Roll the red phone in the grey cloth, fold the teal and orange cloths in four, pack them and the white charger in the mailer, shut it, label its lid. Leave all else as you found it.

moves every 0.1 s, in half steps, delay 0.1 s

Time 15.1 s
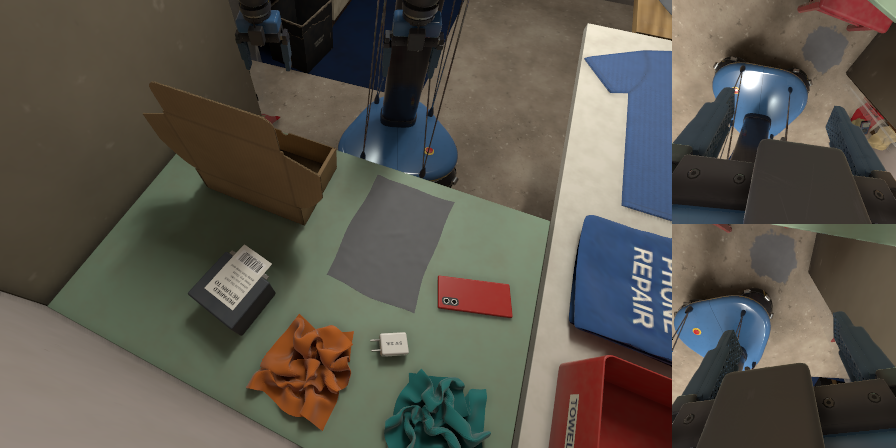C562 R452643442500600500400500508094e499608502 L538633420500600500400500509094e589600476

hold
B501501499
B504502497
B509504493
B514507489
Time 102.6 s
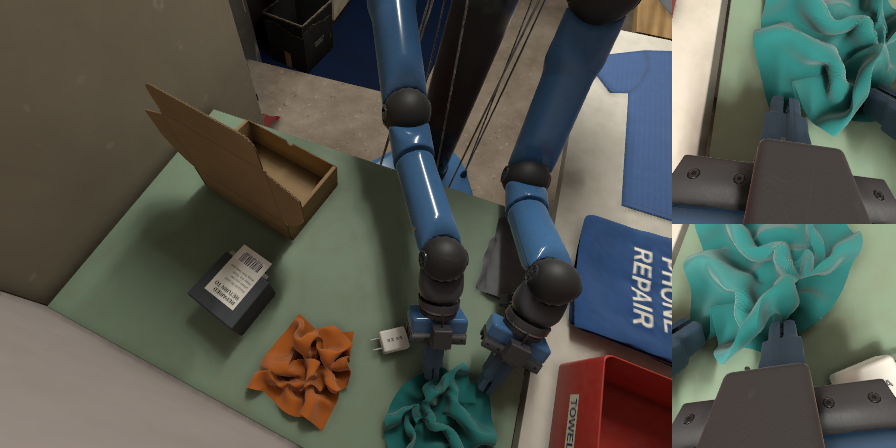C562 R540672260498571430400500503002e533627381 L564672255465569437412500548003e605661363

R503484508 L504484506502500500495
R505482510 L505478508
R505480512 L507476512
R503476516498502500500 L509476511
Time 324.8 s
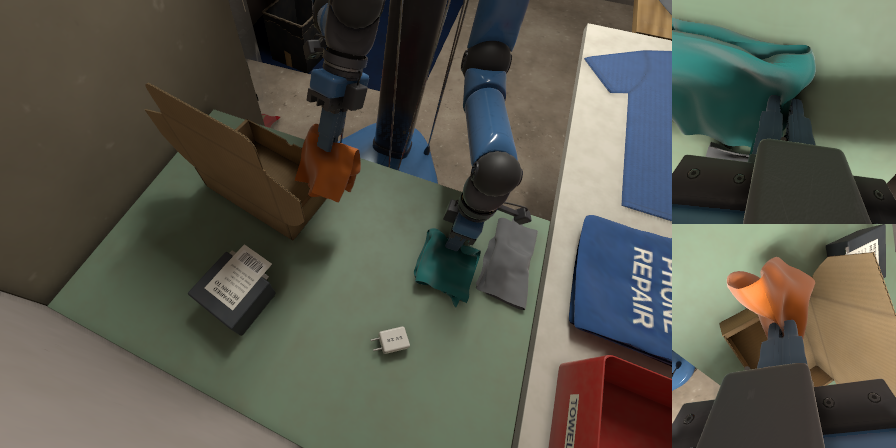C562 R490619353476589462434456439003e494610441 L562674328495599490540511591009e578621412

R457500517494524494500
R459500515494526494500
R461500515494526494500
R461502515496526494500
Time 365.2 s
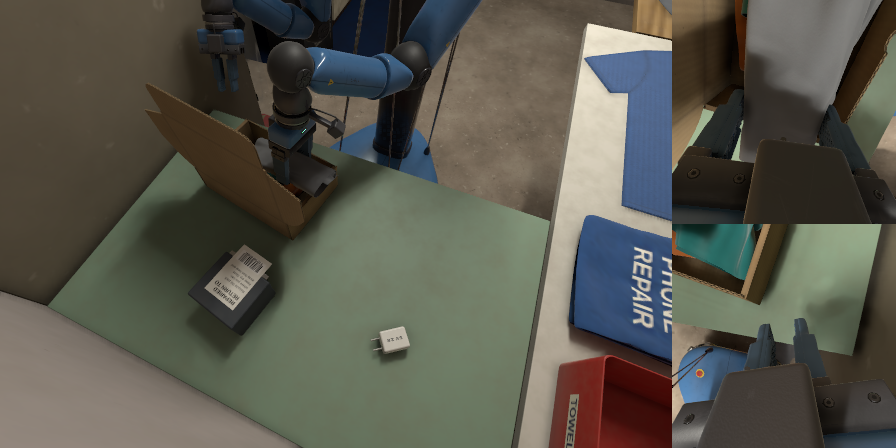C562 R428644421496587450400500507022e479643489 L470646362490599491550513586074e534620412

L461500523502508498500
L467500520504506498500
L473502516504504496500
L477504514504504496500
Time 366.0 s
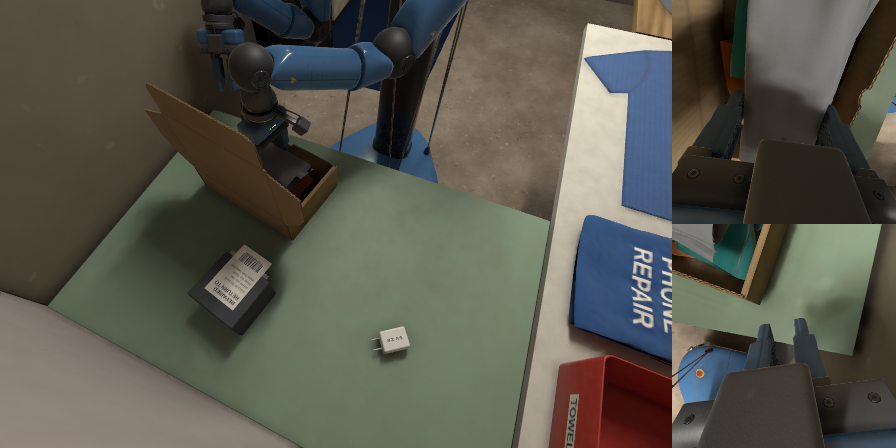C562 R428644421496587450400500507022e479643489 L458651369496600497556504583074e526613412

L494534506504500496500
L496522504502500496500
hold
L500500500
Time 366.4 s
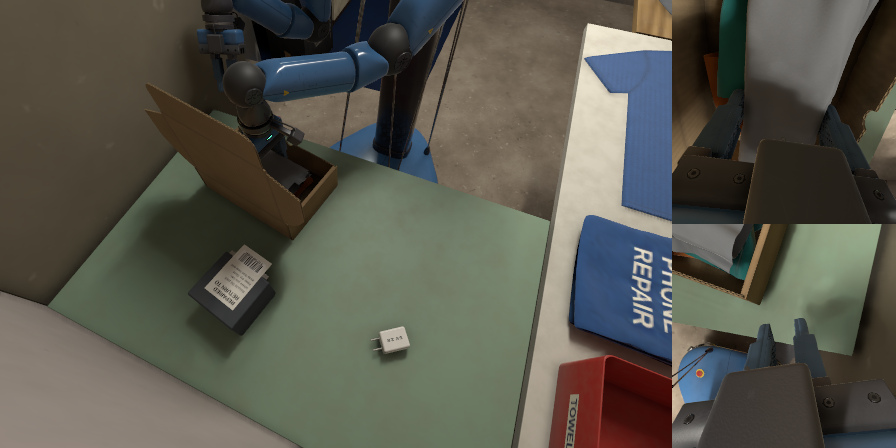C562 R428644421496587450400500507022e479643489 L457658370500600500556500583074e524611412

hold
hold
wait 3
L500502500
L500508500
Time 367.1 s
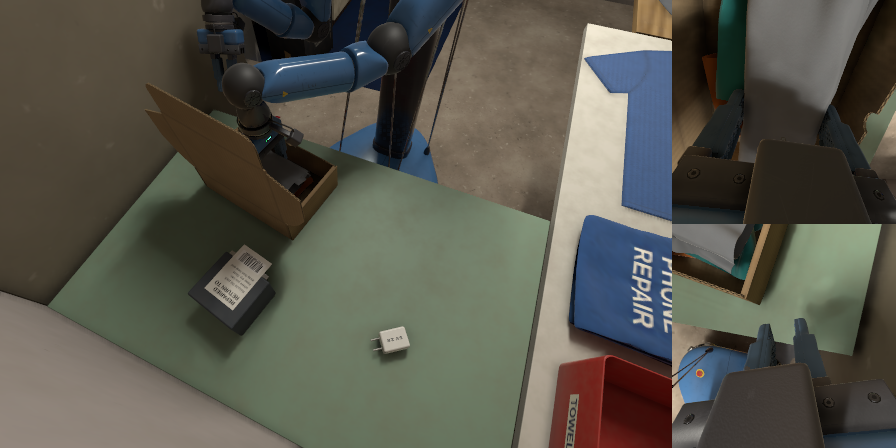C562 R428644421496587450400500507022e479643489 L457658370500600500556500583074e524611412

L500514498
L498518498
L498518496
L498516498502502500500
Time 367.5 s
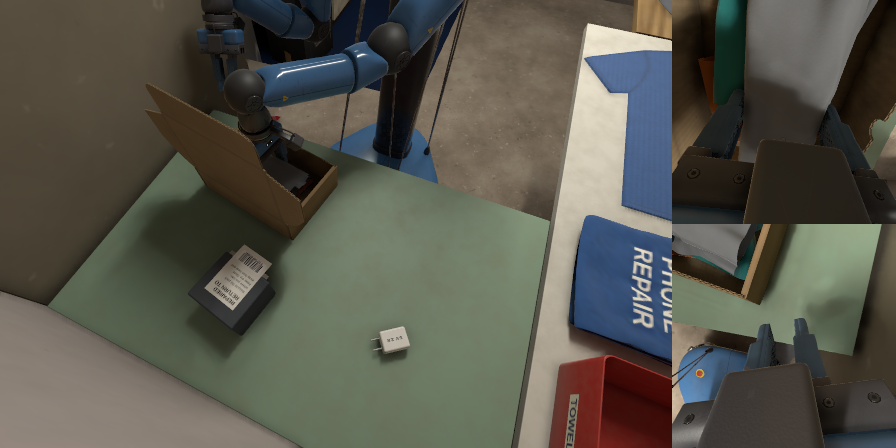C562 R428644421496587450400500507022e479643489 L456662370500600500556500583074e524611411

L500512498
L500508498
L500504500
hold
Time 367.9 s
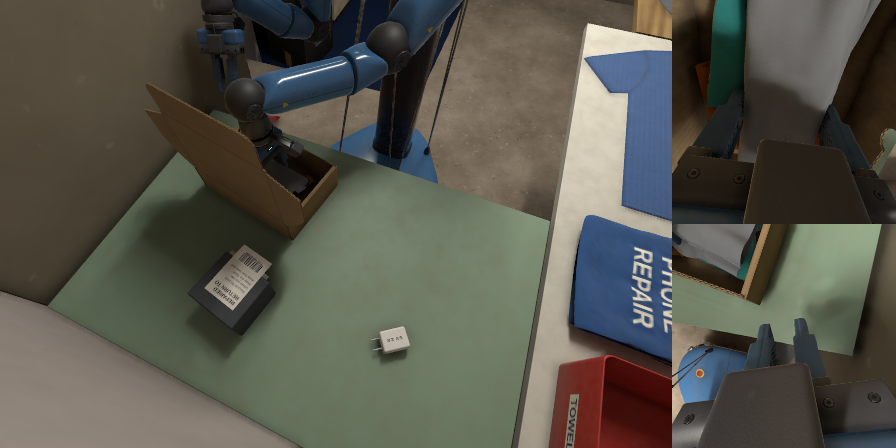C562 R428644421496587450400500507022e479643489 L456665369500600501557499582074e524610411

hold
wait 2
L500500500
L500504500
L500506500
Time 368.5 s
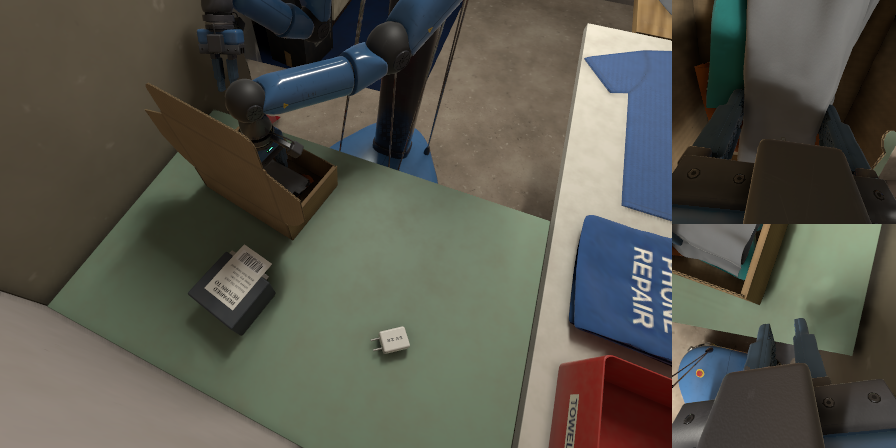C562 R428644421496587450400500507022e479643489 L456665369500600501557499582074e524610411

L500506500
L500506500
L502506502
L502506502
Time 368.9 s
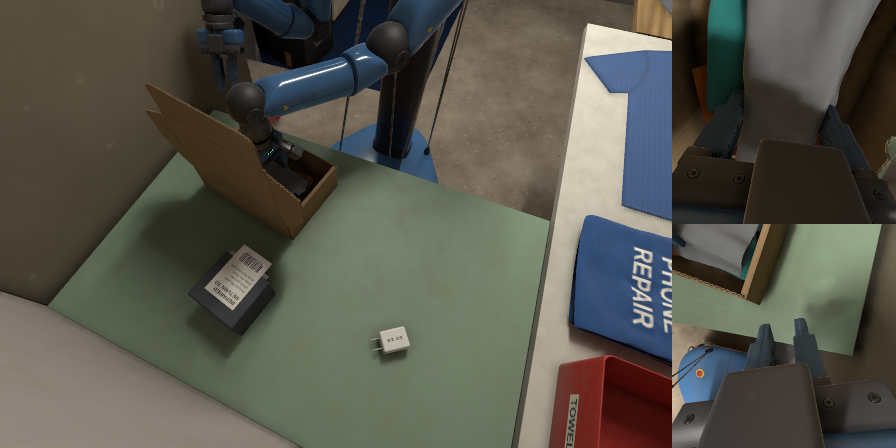C562 R428644421496587450400500507022e479643489 L456667369500600500557499582074e524611411

L500506500
L500506500498498500500
L500506500
L500506500
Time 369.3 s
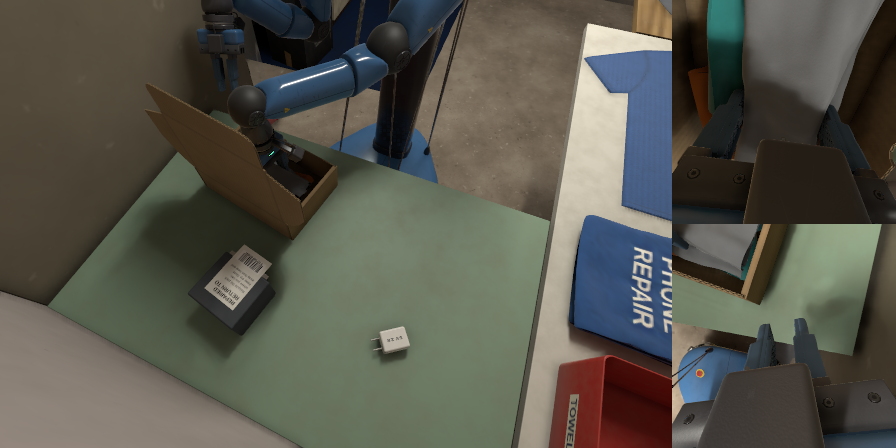C562 R428644421496587450400500507022e479643489 L456669369500600500556500583074e524611411

L500506500
L500506500
L502506502
L502508502
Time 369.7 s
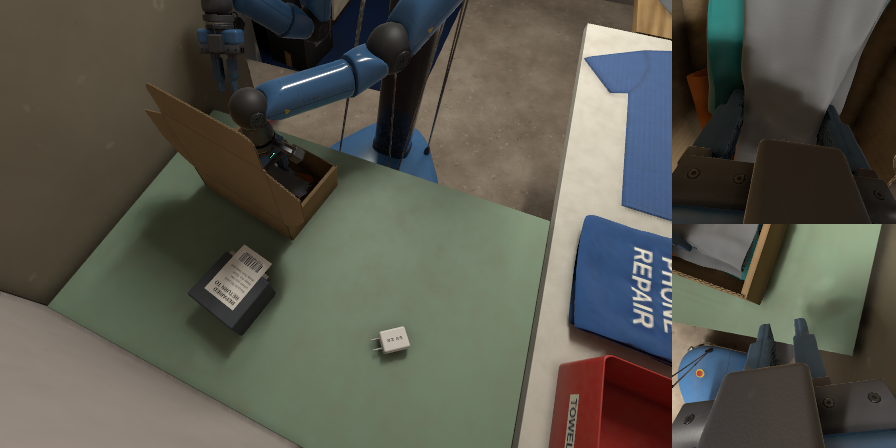C562 R428644421496587450400500507022e479643489 L456670369500600500556500583074e524611411

L502510500
hold
L500498500
hold
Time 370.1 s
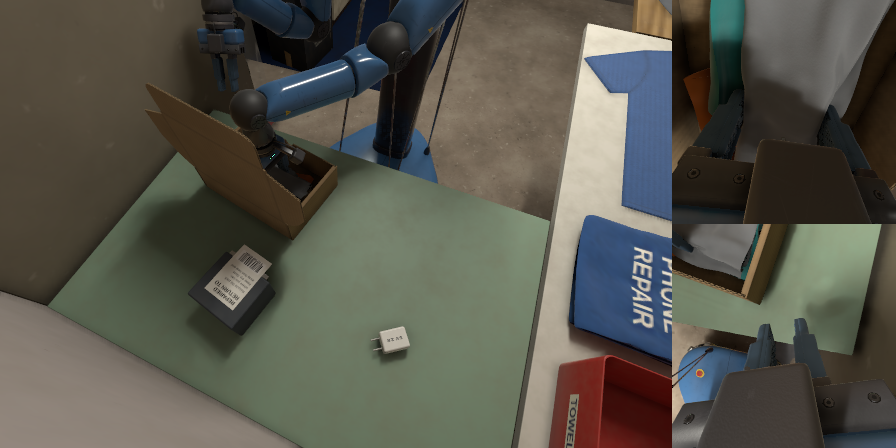C562 R428644421496587450400500507022e479643489 L456671369500600499556500583074e524611411

hold
hold
hold
hold
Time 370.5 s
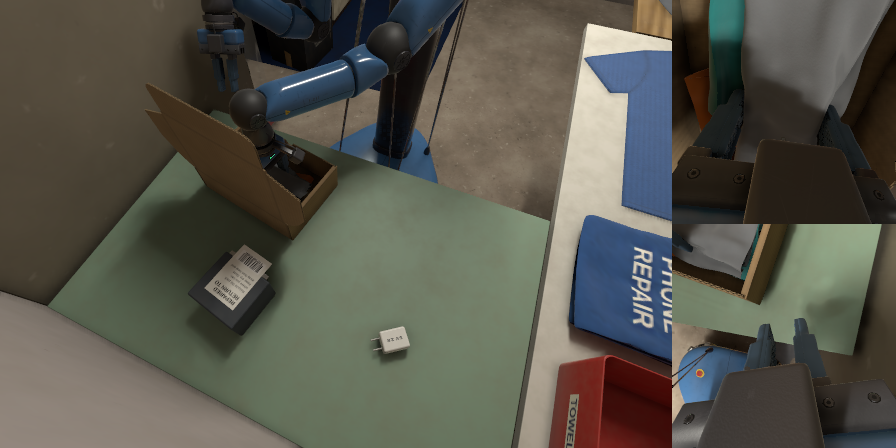C562 R428644421496587450400500507022e479643489 L456671369500600500556500583074e524611411

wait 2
L502500500500500500510
hold
L500498500
hold
L500498500
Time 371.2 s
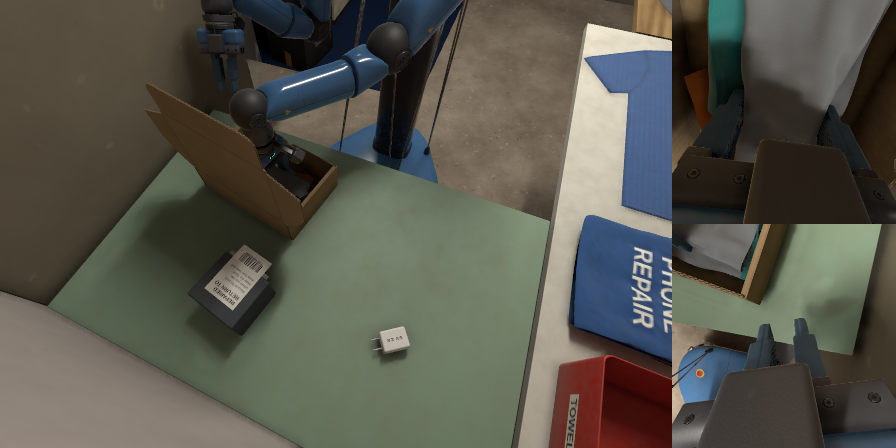C562 R428644421496587450400500507022e479643489 L456670369500600500556500583079e524611411

L500498500
L500498500
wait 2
L500494500
L500490500
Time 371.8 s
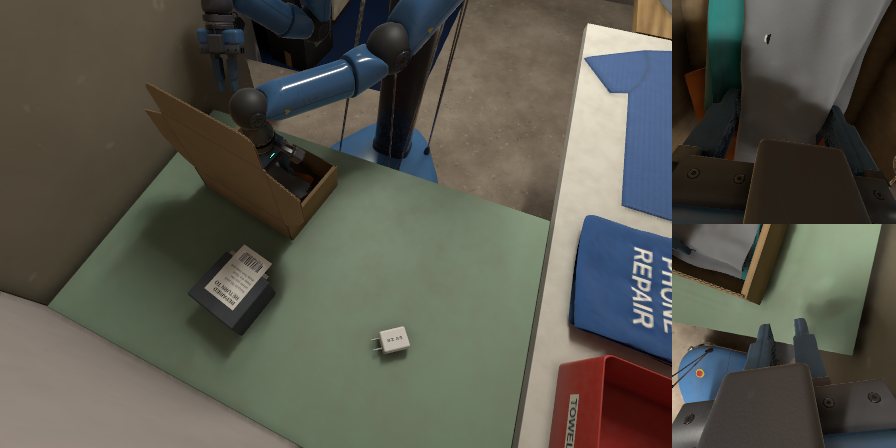C562 R428644421496587450400500507022e479643489 L456670369500600500556500583084e524611411

L500482500
L500474500
L500468500
L500462500500500502500
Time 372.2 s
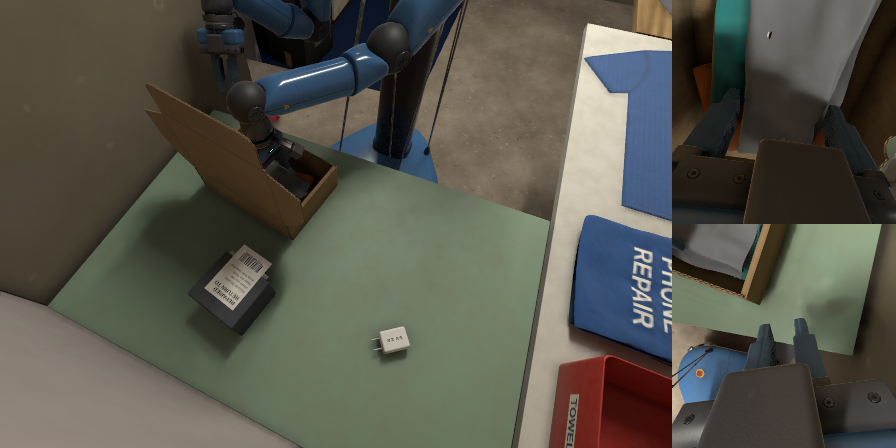C562 R428644421496587450400500507022e479643489 L456666369500600500556500583084e524611411

L504452498496500506500
L510444495495500508500
L515440491493500510500
L521442487493500512500
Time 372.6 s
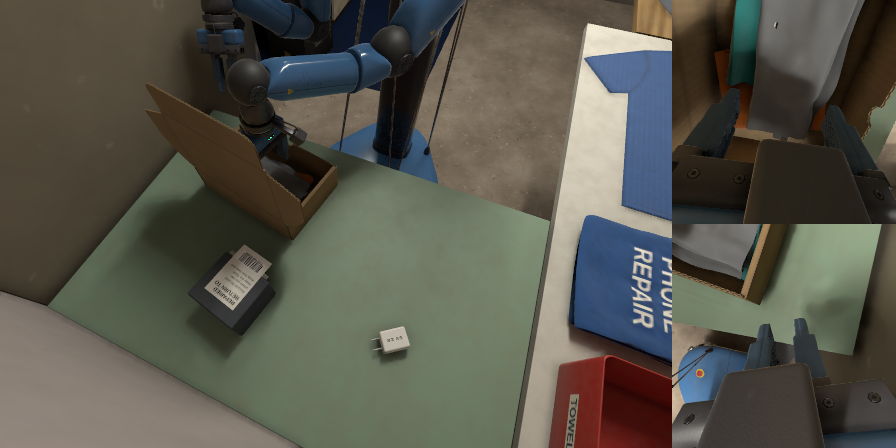C562 R428644421496587450400500507022e479643489 L458653368494600496556507583084e527614412

L533452478493496512500
L544464471491490513500
L544478471493490510500
L535488476497494508500
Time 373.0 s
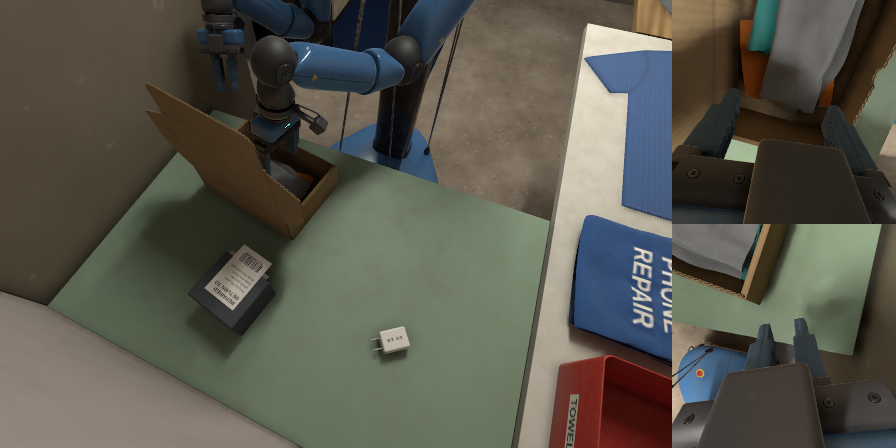C562 R428644421496587450400500507022e479643489 L466644362485598489550518585084e534620412

L517494487498498504500
hold
L500500500
hold
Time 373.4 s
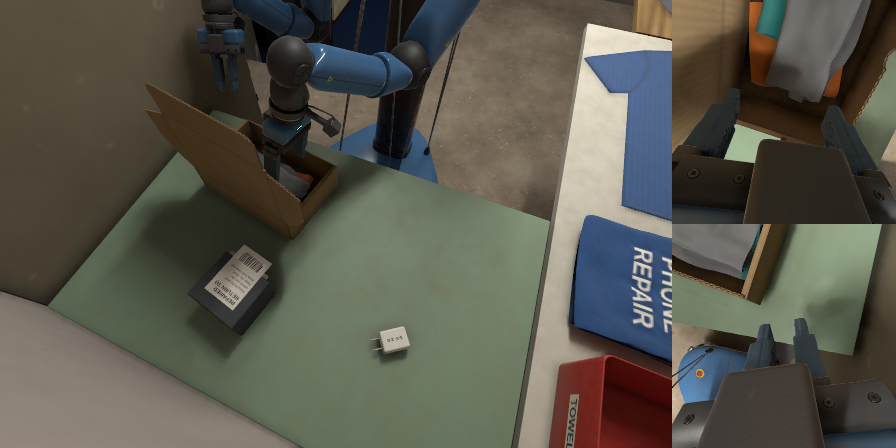C562 R428644421496587450400500507022e479643489 L469644361483598488549519585084e536621412

L504500500500498500478
L519498491500496502500
L539498479498494504500
L560500468498490506500
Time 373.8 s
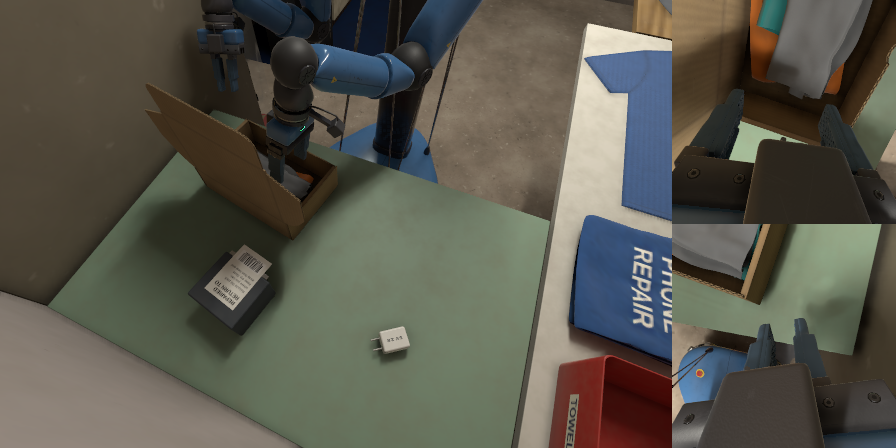C562 R428644421496587450400500507022e479643489 L473643359482597487546520586063e539623411

L576502459498486506500
L581500455499484508500
L579498453499484508500
L577500451497484508500
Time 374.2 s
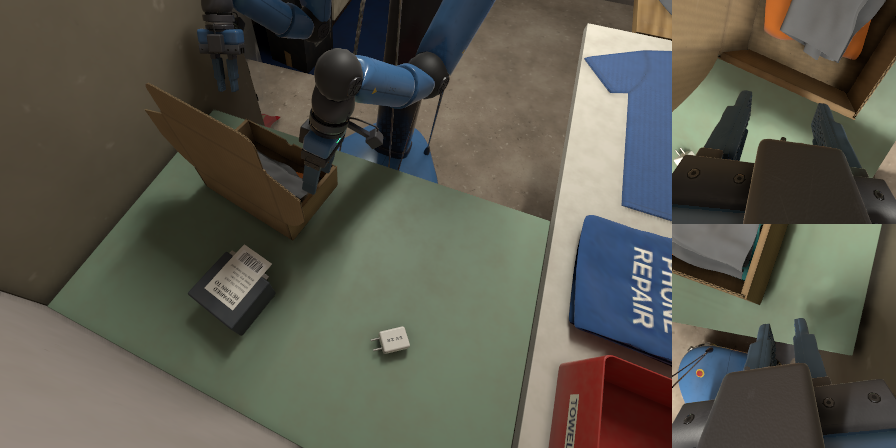C562 R428644421496587450400500507022e479643489 L490643349477596483535524591062e549628410

L575502451499484508500
L573502451501482510500
L571504447501480512500
L571508443501478512500
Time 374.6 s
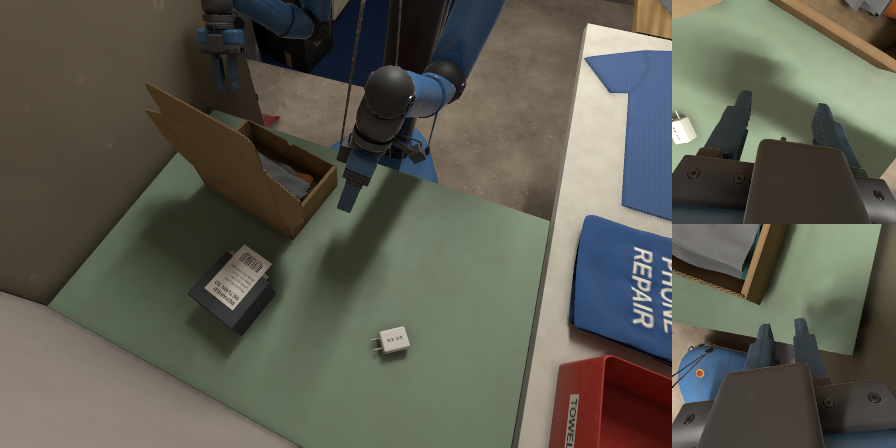C562 R428644421496587450400500507022e479643489 L504644339473594480523526594062e556630408

L569512444501480512500
L566514440501480514500
L564516438501478514500
L564518436501478514500
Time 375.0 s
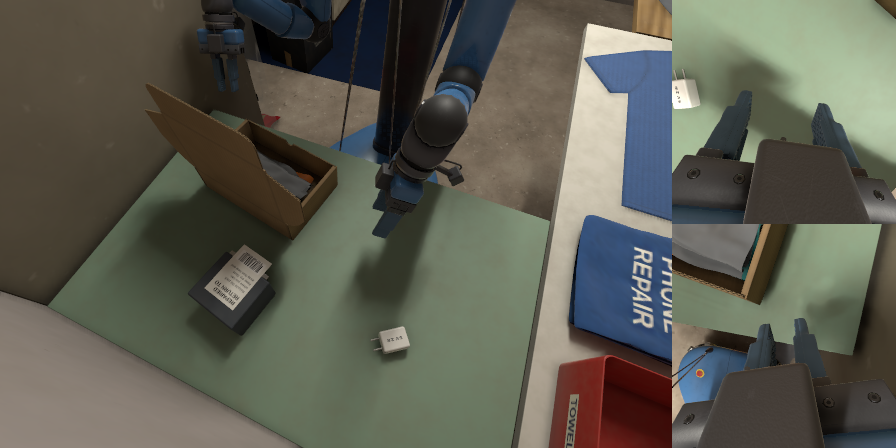C562 R428644421496587450400500507022e479643489 L521647325466591476502526596062e567631405

L560520436503480512500
L547516447501484510500
L532510464500488506500
L515504483500494504500
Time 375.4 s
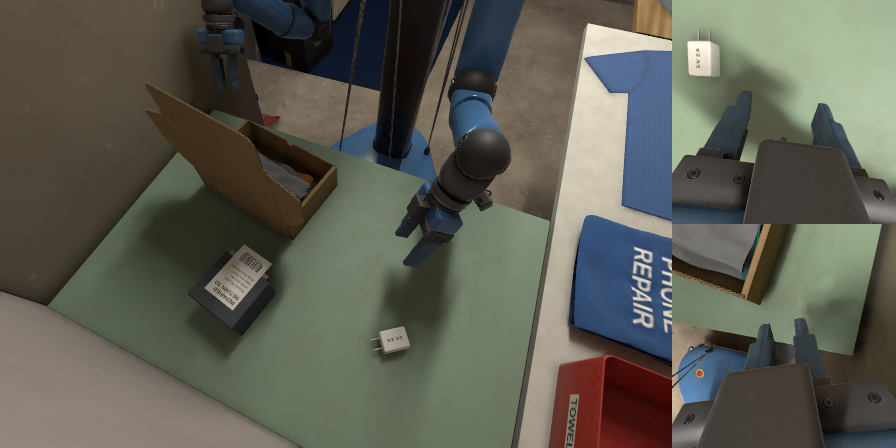C562 R428644421496587450400500507022e479643489 L531651313462589473488524596062e572630401

L504500496
hold
hold
hold
B505500500
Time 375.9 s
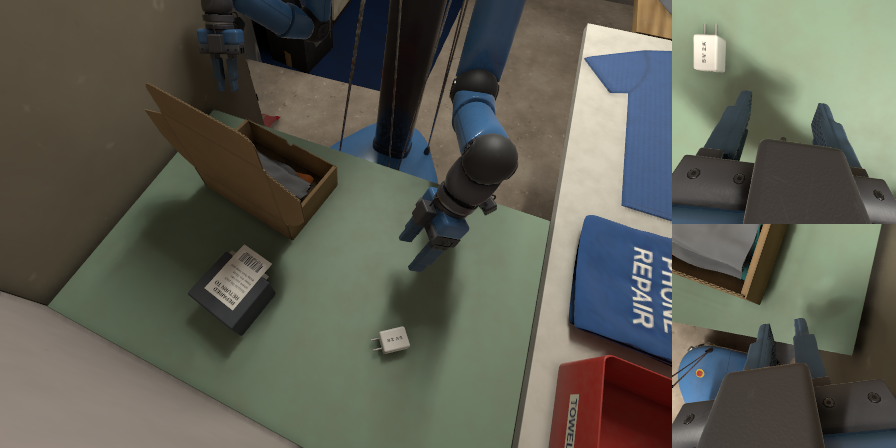C562 R428644421496587450400500507022e479643489 L532651313462588472487525596062e572630401

B514499500
B521498500
B524498499
B522499499
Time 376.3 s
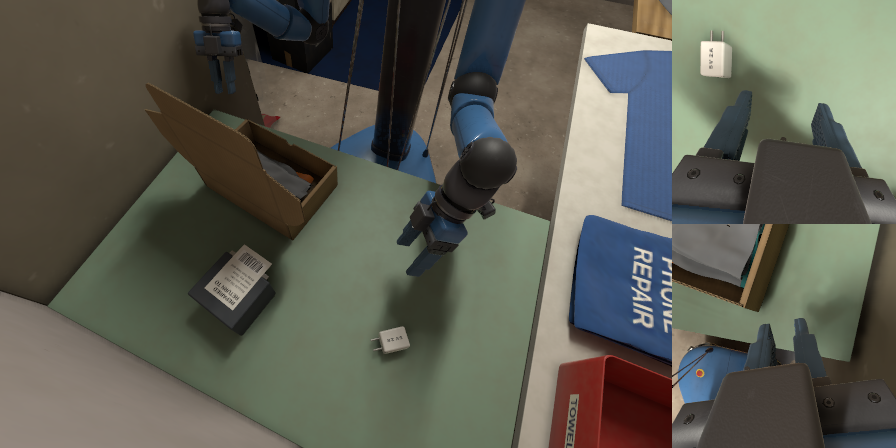C562 R425644416496587450400500507022e475643482 L529651307462588472487525596062e568630394

B515499500
hold
hold
hold
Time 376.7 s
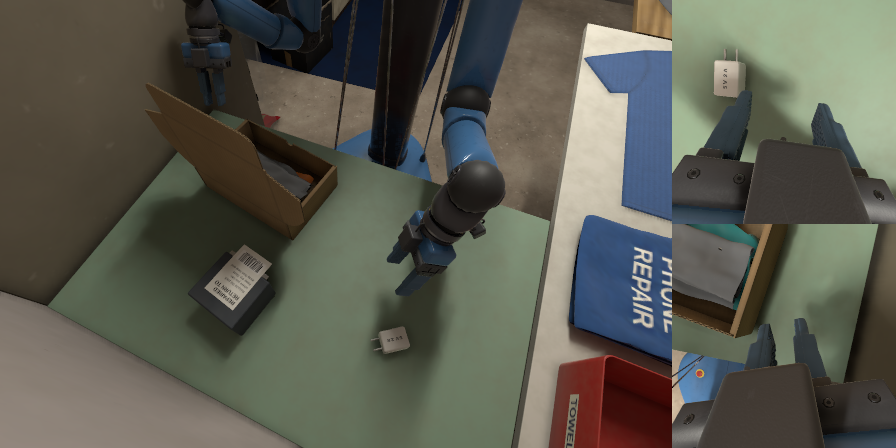C562 R421645410496587451400500507022e473643479 L525652301462588473488524596062e566629390

hold
hold
hold
hold
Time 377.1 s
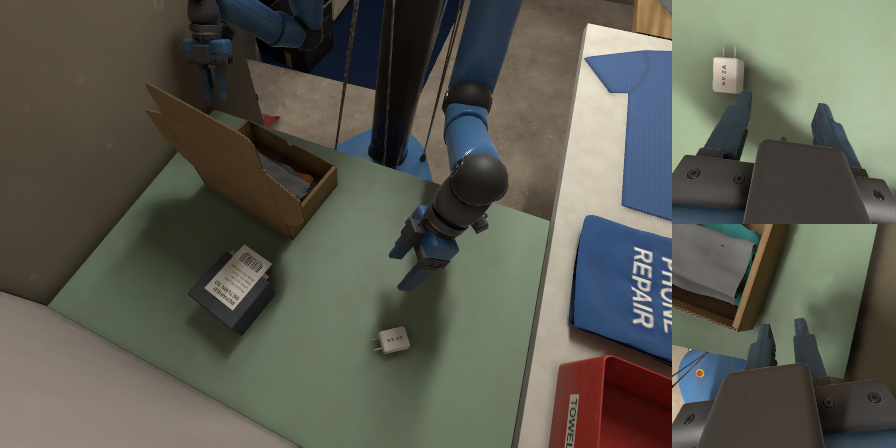C562 R422644411496587450400500507022e473643479 L526651302462588472488525596062e566630391

hold
hold
hold
L503506484502498504500
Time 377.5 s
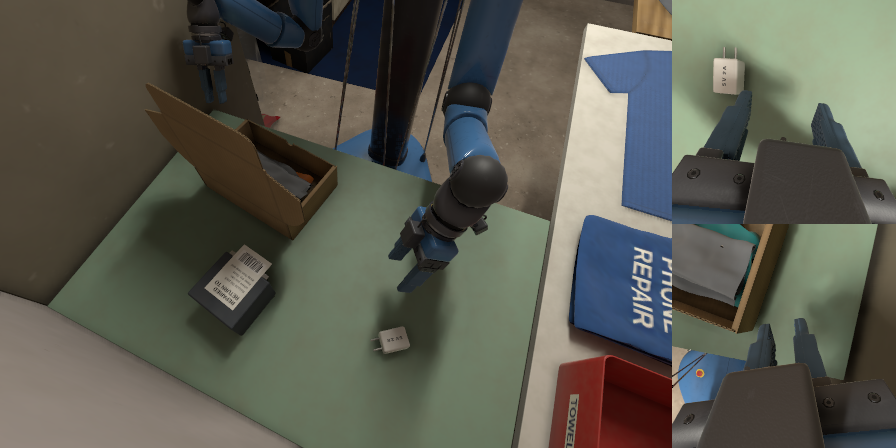C562 R422644411496587450400500507022e473643479 L526651303462588472488525596062e566630391

L506514466503496508500
L511518447505492514500
L512522437505490518500
L514524433505490518500
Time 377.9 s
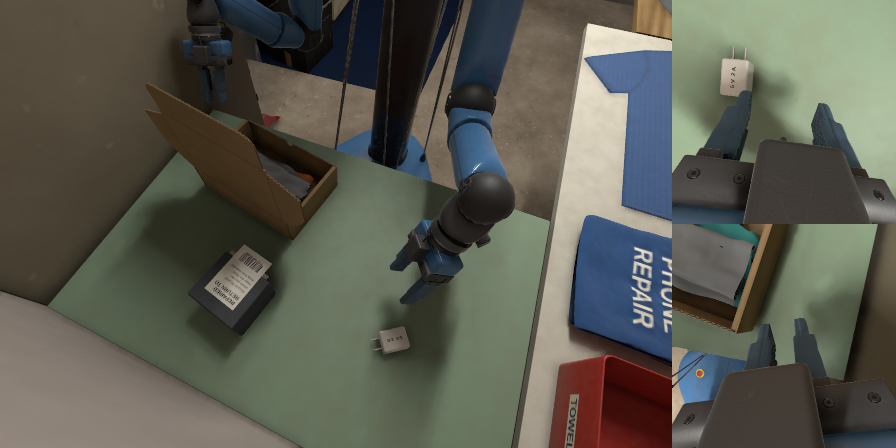C562 R422644411496587450400500507022e473643479 L527654296458587473483521596062e567627386

L514522435505490516500
L511516447503492514500
L508512465503494510500
L505506484
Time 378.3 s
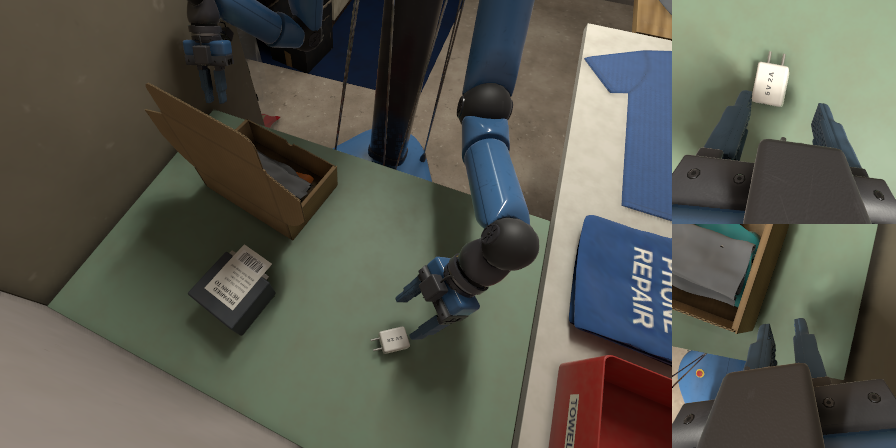C562 R422644411496587450400500507022e473643479 L530659281449582473474515595062e570618375

hold
L500498500
hold
L498502498
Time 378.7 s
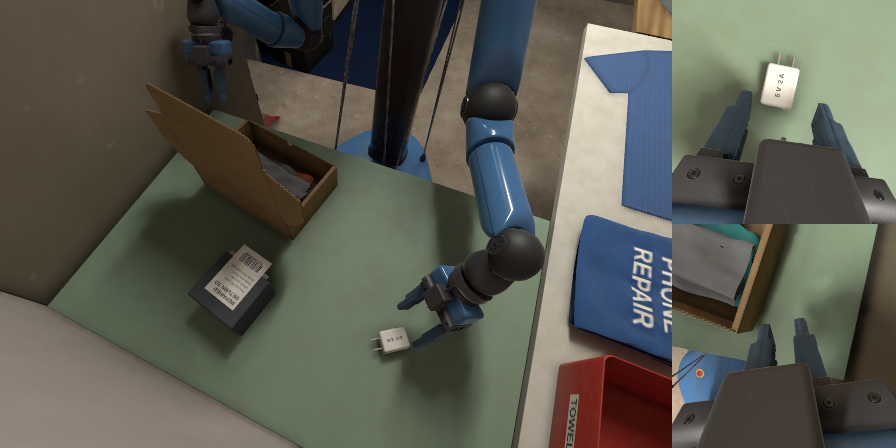C562 R422644411496587450400500507022e473643479 L530659280448581473473514595062e570618375

L492510495
L483518491
L477524487498500500500
L473528488
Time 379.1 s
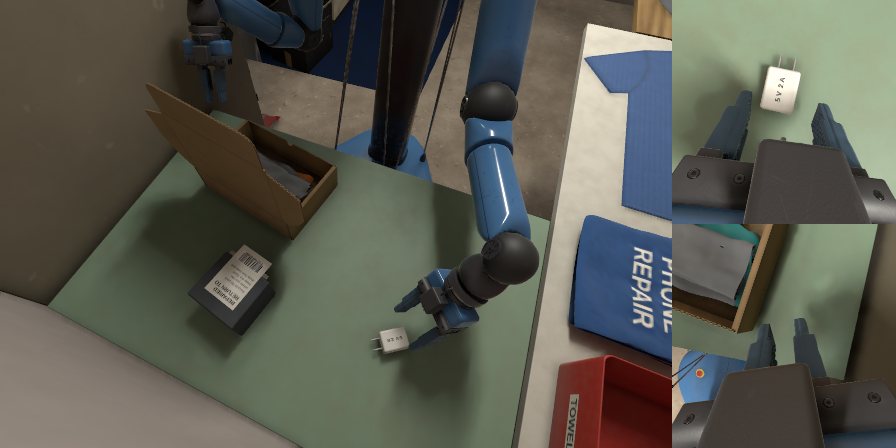C562 R422644411496587450400500507022e473643479 L528662279448581473473514595062e569617374

L475530488
L479526487
L481524491
L486518493
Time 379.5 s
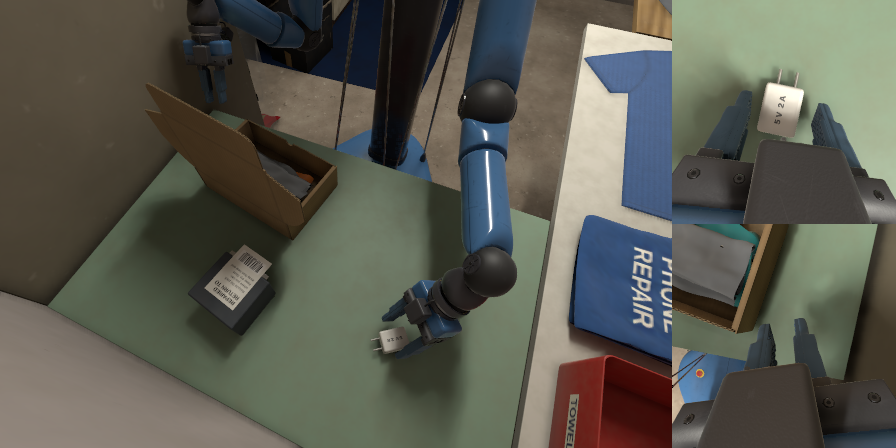C562 R422644411496587450400500507022e473643479 L523669276448581473473514595062e566612370

L492514497
L496508498
hold
L500500500
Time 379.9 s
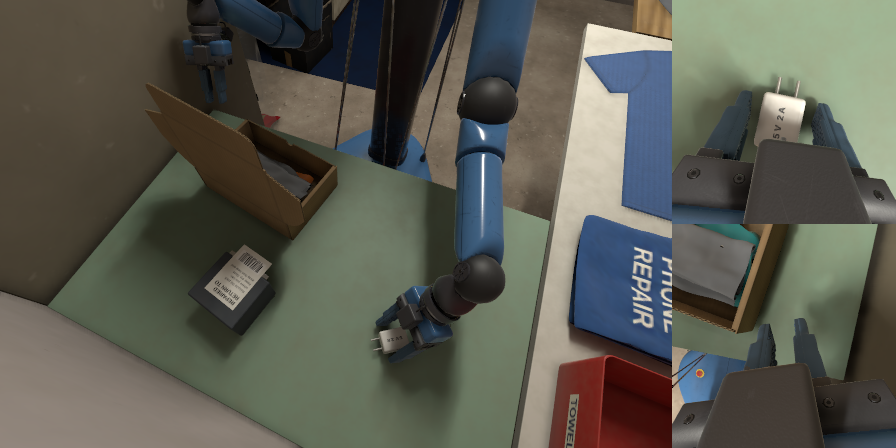C562 R422644411496587450400500507022e473643479 L521672275448581473473515595062e565610368

hold
hold
L500498500500500500494
hold
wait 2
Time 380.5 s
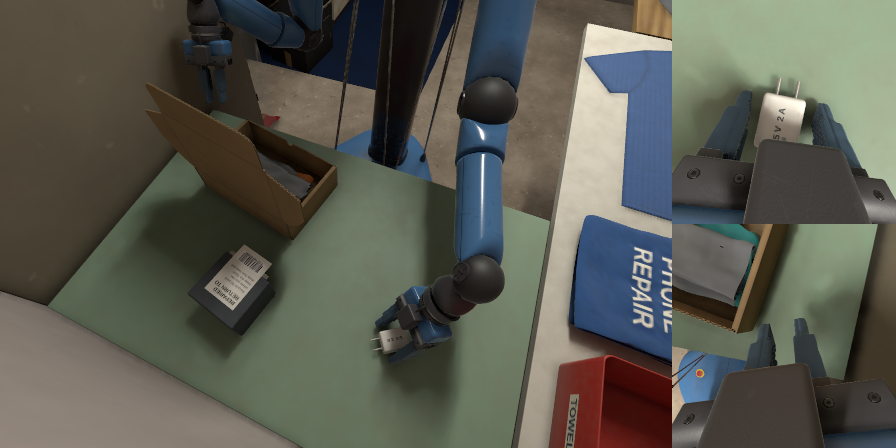C562 R422644411496587450400500507022e473643479 L521671275448581473473515595056e565610368

L500500500500500500494
hold
L500500500500500500494
hold
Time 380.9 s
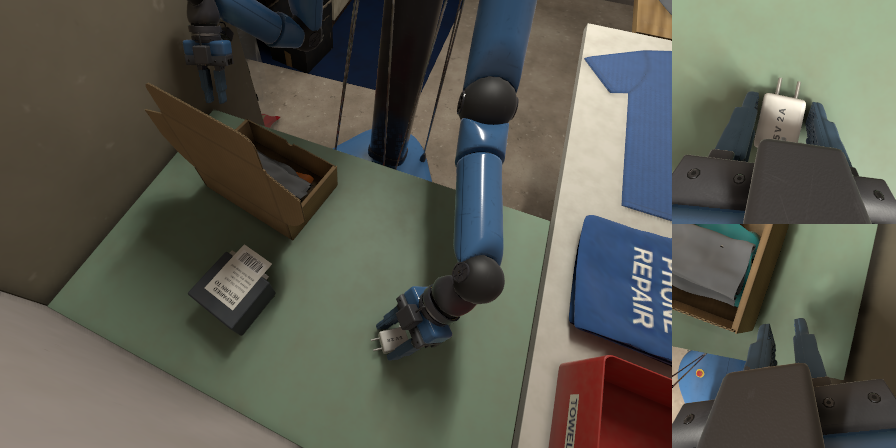C562 R422644411496587450400500507022e473643479 L521671275448581473473515595044e565610368

L500500500500500502494
hold
L500500502500500500500
hold
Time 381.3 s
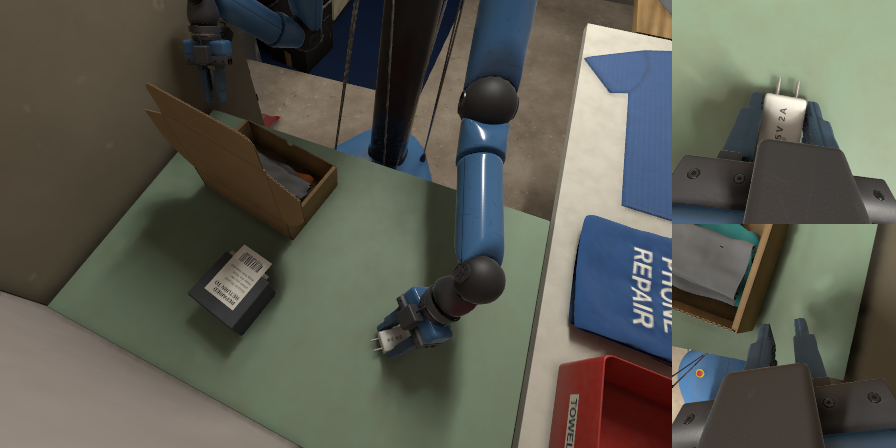C562 R422644411496587450400500507022e473643479 L521671275447581473473514595042e565610368

L500500500500500500494
hold
hold
L502494500
L504486500
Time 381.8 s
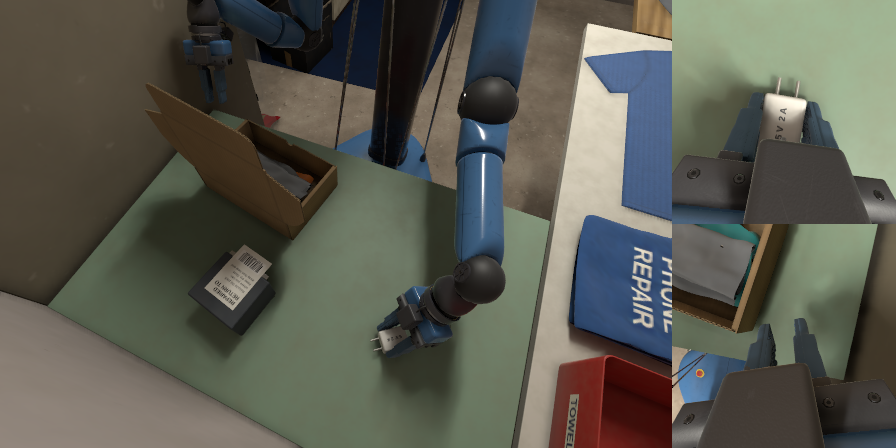C562 R422644411496587450400500507022e473643479 L521671275447581473473514595041e565610368

L506478500
L506472504
L506468508
L505466514
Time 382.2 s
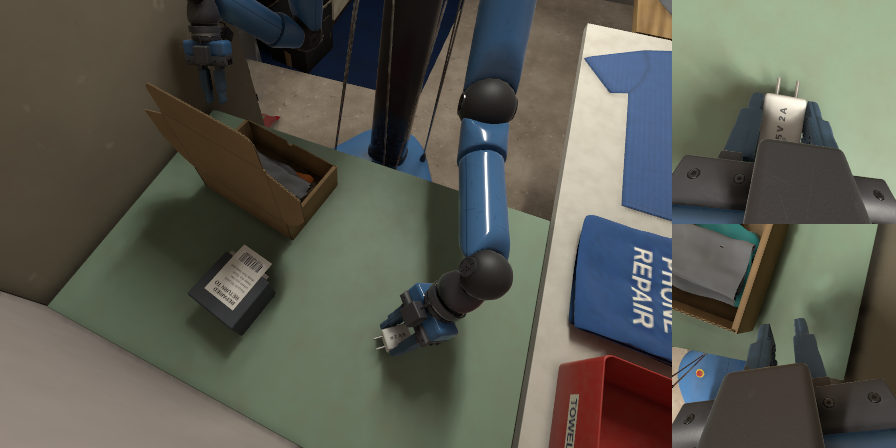C562 R422644411496587450400500507022e473643479 L522665275447581473473515595041e566612370

L508464532500500500504
L511462551
L513460573
L514460589502502500500
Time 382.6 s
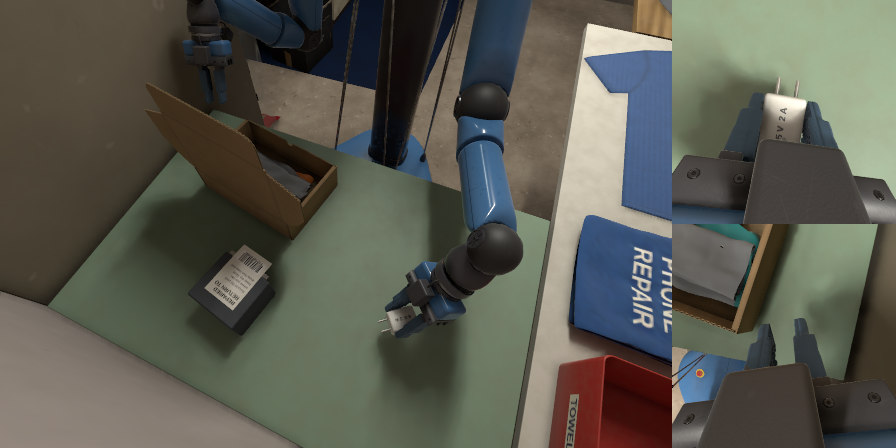C562 R422644411496587450400500507022e473643479 L524657286448581472472515595041e568623380

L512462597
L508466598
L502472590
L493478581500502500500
